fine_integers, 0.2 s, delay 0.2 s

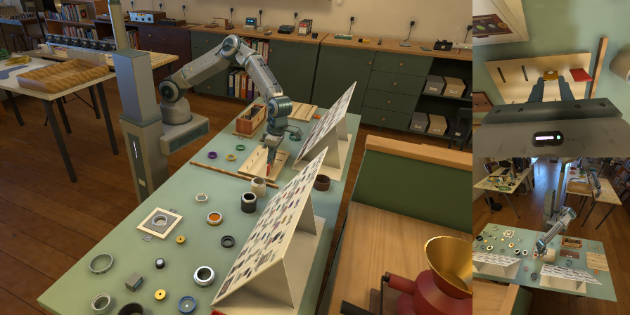R 0 -596 49, -1 6 -100, -98 -20 0, 29. Base. Camera -871 -1046 680, 68 49 -54, 59 -81 2
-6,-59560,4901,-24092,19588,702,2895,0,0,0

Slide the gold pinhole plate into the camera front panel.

1078,-58313,8714,-24086,19583,691,43,-2,1,-1
